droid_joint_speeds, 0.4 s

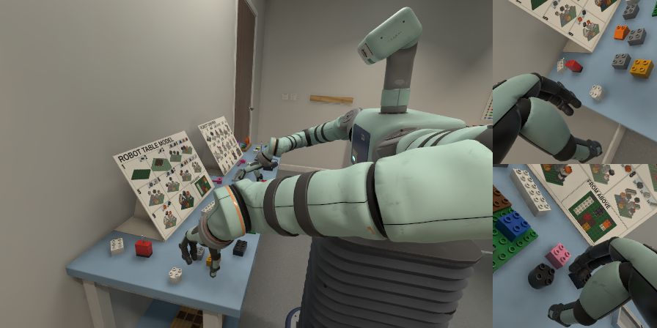R joints 43 60 -50 124 58 -88 90, 458 -188 61, 0 1 -100, 99 11 1, 46, tips 13 10 104, 17 68 105, 3 69 105. L joints 70 103 -84 118 97 -31 17, 443 371 133, 1 -1 -100, -91 42 -1, 46, tips 13 -10 104, 18 -69 105, 3 -68 105. Torso joints 256. Base. Camera 291 714 483, 19 -92 -33, -97 -22 5

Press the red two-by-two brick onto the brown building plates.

[-0.44, 0.72, 0.26, 0.17, -0.02, 0.72, -0.40, 0.43, 0.000, 0.000, 0.000, 0.000, 0.000, 0.000, 0.000, 0.000, 0.000, 0.00, 0.00, 0.00, 0.00, 0.00, 0.00, 0.00, 0.43, 0.000, 0.000, 0.000, 0.000, 0.000, 0.000, 0.000, 0.000, 0.000, 0.000, 0.000, 0.000, 0.000]
